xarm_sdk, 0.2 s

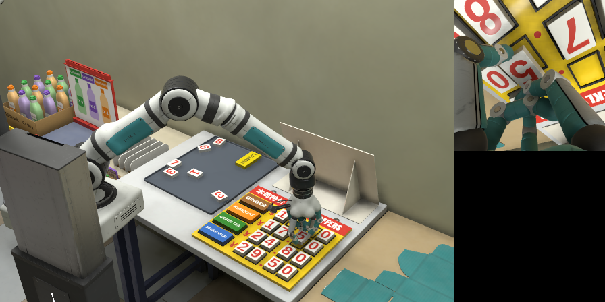R 387 -550 43, 0 -6 -100, 99 -16 1, 41, tips 0 -44 145, -14 4 117, 12 17 146, -12 17 147, 20 7 91. Base. Camera -870 -1069 1173, 72 45 -52, 51 -86 -4
arm.set_servo_cartesian([386.7, -549.9, 42.7, 179.2, 3.3, 80.8])
arm.set_gripper_position(223)
arm.move_thumb(0.0, -44.1, 145.3)
arm.move_index(-14.2, 4.0, 117.5)
arm.move_middle(11.8, 17.5, 145.8)
arm.move_ring(-12.1, 17.2, 147.2)
arm.move_little(20.2, 7.2, 91.2)
base.move(0.0, 0.0, 0.0)

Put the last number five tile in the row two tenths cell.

arm.set_servo_cartesian([386.2, -549.8, 42.6, 179.2, 3.4, 80.7])
arm.set_gripper_position(145)
arm.move_thumb(0.0, -35.1, 142.8)
arm.move_index(-17.0, 5.6, 113.2)
arm.move_middle(9.0, 10.4, 142.6)
arm.move_ring(-10.2, 11.3, 144.5)
arm.move_little(20.2, 6.7, 93.3)
base.move(0.1, -0.1, 0.0)
